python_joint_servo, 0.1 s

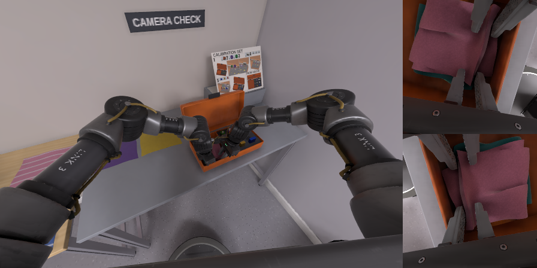R joints 88 27 -117 91 -47 3 43, 551 -158 40, 5 27 -96, 93 33 14, 18. L joints 87 -8 -116 78 -53 -9 106, 530 -79 40, 20 -18 -96, -93 -34 -13, 18. Torso joints 814. Base. Head -5 46. Camera 131 -7 660, 69 -6 -72, -9 -100 0
right.servo_j([1.538, 0.468, -2.038, 1.583, -0.820, 0.046, 0.756])
right.gripper.move(0.018)
left.servo_j([1.523, -0.143, -2.033, 1.366, -0.927, -0.156, 1.851])
left.gripper.move(0.018)
torso.move(0.814)
base.move(0.000, 0.000, 0.000)
head.move(-0.087, 0.804)

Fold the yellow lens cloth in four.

right.servo_j([1.590, 0.476, -2.035, 1.620, -0.844, 0.069, 0.788])
left.servo_j([1.567, -0.132, -2.000, 1.407, -0.963, -0.139, 1.879])
torso.move(0.812)
